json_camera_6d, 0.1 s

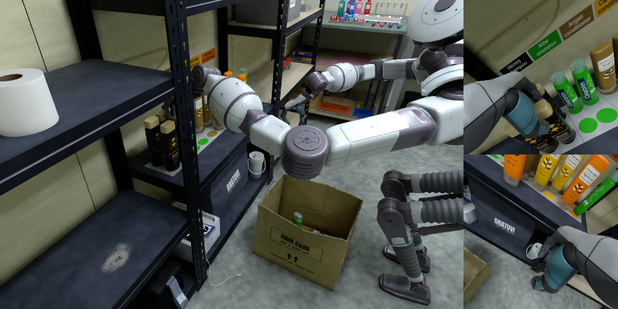R 336 -168 1623, 13 86 49, -87 -13 47, 51, tips 21 22 153, 30 93 155, 6 94 155. L -211 -145 1212, -14 78 61, 87 39 -30, 44, tips 21 -25 153, 30 -89 154, 6 -89 154. Base. Camera 1339, 0 -83 -55
{"right": {"position": [0.336, -0.168, 1.623], "rotation": [-0.468, 0.490, -0.736, -0.873, -0.130, 0.469], "gripper": 0.051, "thumb": [0.021, 0.022, 0.153], "index": [0.030, 0.093, 0.155], "middle": [0.006, 0.094, 0.155]}, "left": {"position": [-0.211, -0.145, 1.212], "rotation": [0.468, -0.491, 0.735, 0.873, 0.389, -0.296], "gripper": 0.044, "thumb": [0.021, -0.025, 0.153], "index": [0.030, -0.089, 0.154], "middle": [0.006, -0.089, 0.154]}, "base": [0.000, 0.000, 0.000]}

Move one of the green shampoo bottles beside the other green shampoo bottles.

{"right": {"position": [0.334, -0.173, 1.623], "rotation": [-0.480, 0.486, -0.731, -0.868, -0.142, 0.476], "gripper": 0.049, "thumb": [0.021, 0.023, 0.153], "index": [0.030, 0.093, 0.155], "middle": [0.006, 0.093, 0.155]}, "left": {"position": [-0.211, -0.151, 1.208], "rotation": [0.468, -0.491, 0.735, 0.873, 0.389, -0.296], "gripper": 0.046, "thumb": [0.021, -0.024, 0.153], "index": [0.030, -0.092, 0.154], "middle": [0.006, -0.091, 0.154]}, "base": [0.000, 0.000, 0.000]}
